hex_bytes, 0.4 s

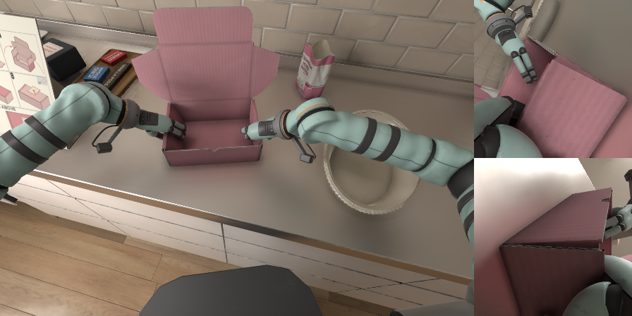R 56 456 390, -4 79 62, -100 0 -6, 3, tips 13 32 103, 16 48 104, 4 49 104. L -170 456 374, 10 95 29, -99 13 -7, 20, tips 14 -31 102, 18 -64 105, 4 -64 106. Base. Head -7 50. Camera 485, 1 83 56, 100 -1 0

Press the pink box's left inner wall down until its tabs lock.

800800800800800800FFF800800800800800800800800800800800800800800800EEC8017D57F07FD8227FC8008127FC800800800800800
